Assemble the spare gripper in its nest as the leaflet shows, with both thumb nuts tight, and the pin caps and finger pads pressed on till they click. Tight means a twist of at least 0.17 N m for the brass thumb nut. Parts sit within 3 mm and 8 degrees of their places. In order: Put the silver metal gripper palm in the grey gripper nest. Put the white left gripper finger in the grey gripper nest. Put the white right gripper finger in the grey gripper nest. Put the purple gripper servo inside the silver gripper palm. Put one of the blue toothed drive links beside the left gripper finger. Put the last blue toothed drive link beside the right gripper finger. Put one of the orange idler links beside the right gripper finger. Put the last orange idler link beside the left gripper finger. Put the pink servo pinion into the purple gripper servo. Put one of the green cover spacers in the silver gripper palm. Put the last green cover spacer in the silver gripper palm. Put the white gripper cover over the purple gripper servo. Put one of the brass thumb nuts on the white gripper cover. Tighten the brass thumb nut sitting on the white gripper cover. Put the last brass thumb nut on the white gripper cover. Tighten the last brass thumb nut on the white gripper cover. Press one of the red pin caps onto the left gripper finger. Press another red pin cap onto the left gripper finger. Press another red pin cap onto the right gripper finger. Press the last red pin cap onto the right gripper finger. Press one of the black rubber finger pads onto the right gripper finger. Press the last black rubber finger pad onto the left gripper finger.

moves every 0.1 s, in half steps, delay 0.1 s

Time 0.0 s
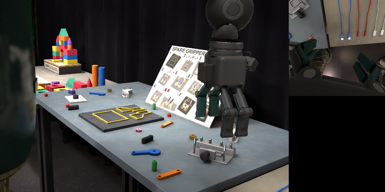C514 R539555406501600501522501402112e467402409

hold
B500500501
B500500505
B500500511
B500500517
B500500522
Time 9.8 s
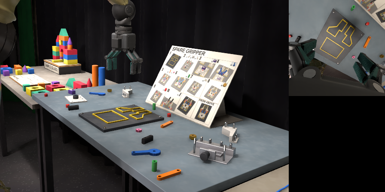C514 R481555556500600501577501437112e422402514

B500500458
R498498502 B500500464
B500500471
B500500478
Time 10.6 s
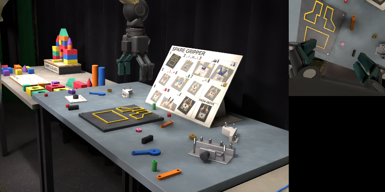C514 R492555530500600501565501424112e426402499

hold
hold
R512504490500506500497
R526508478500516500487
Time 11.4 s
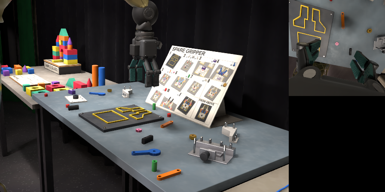C514 R502559522500600501548501412089e434405499

R591528427500552500500
R591528427498552498487
R593528427498554498500
R591526427498554498488e565546510
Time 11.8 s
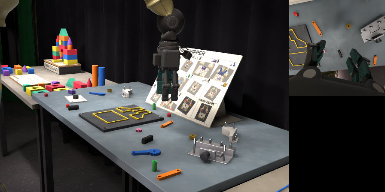C514 R522565506499600501511501401066e449412498

R591528425498554500500e566550508
R590528429498552500490e566552504
R585528434498548498500e565550500
R576528441498544498496e559548499
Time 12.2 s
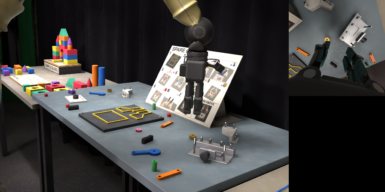C514 R540570492499600501475501403050e464423499

R555534455500534498500e549546497
R536536470500522498500
R519528487498510498500
R507518497
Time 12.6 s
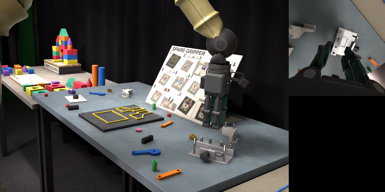C514 R555578480499600501447501415040e476433498

R500508502
R498504502
R498502502
hold
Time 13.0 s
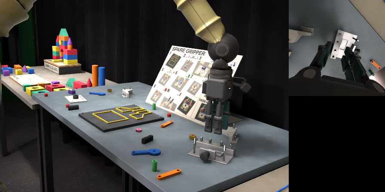C514 R556581480500600501446501416040e477435499

hold
hold
hold
hold
R502510502
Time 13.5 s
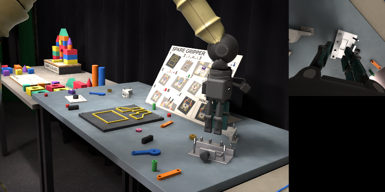C514 R556581480500600501446501416040e477435499

R502524500
R502534500
R502538500
R500538500
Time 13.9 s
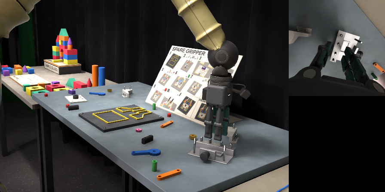C514 R557587480500600501446501416040e480437498

R500536502
R500530502
R498520500
R498508500
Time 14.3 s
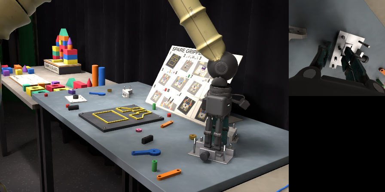C514 R557594480500600500446500416040e484442498

hold
hold
R500500500502500500489
hold
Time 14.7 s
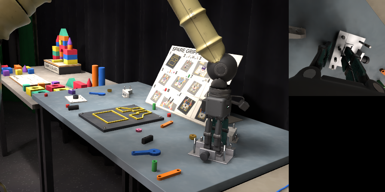C514 R557595480500600501446501416041e485443498

hold
hold
R498498502498500500470
hold
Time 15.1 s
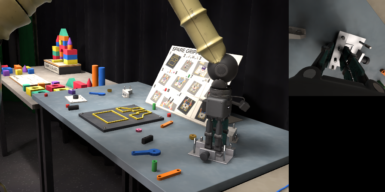C514 R557595480500600501446501416029e485442496

hold
hold
hold
hold
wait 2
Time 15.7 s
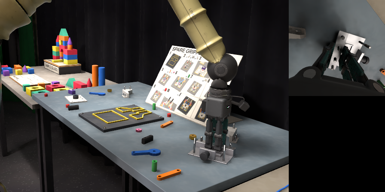C514 R557595480500600501446501416024e485443497

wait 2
Re503494486
Re507486461
Re510484445
Re509484439
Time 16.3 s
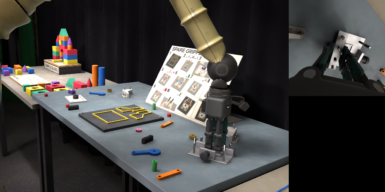C514 R557595480500600501446501416024e486441493

Re511488439
Re509490441
Re508492443
Re508494445
